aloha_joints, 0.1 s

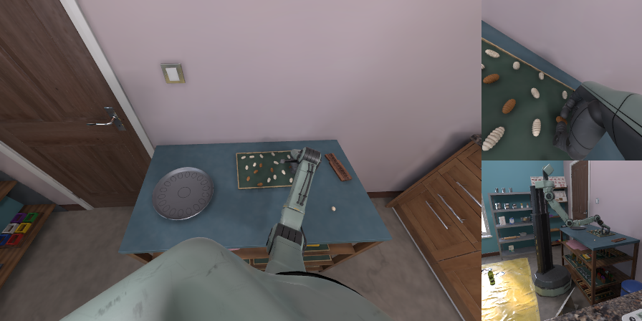R joints -31 30 76 9 -69 -15, 648 392 829, 0 0 -100, 71 70 0, 0, tips 22 42 129, 24 69 130, 8 52 83, -14 49 74. Torso joints 625. Base. Camera 75 63 1602, 37 53 -76, 82 -58 0
[-0.535, 0.519, 1.318, 0.154, -1.211, -0.253, 0.00, 0.022, 0.042, 0.129, 0.024, 0.069, 0.130, 0.008, 0.052, 0.083, -0.014, 0.049, 0.074, 0.625, 0.000, 0.000, 0.000]

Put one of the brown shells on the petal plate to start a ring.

[-0.535, 0.531, 1.366, 0.150, -1.270, -0.244, 0.00, 0.022, 0.044, 0.128, 0.025, 0.066, 0.129, 0.008, 0.052, 0.081, -0.014, 0.049, 0.072, 0.625, 0.000, 0.000, 0.000]
